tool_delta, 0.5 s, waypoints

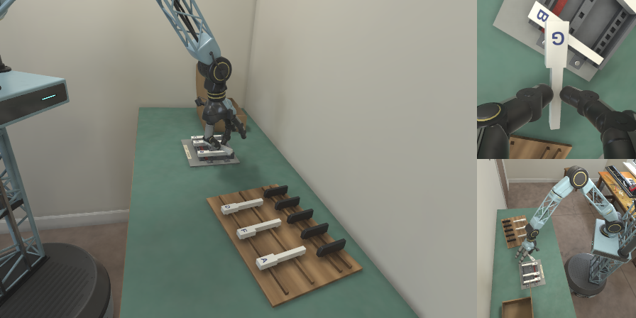R -23 445 948, 12 98 16, 65 -20 74, 7, tips 0 -16 175, 30 106 172, 0 14 177, -30 96 176. Base. Camera 555, 5 47 88, 100 -10 0

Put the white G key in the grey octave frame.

R557542512501514436493t500518493i500500500m500473487r500500500 B500500500
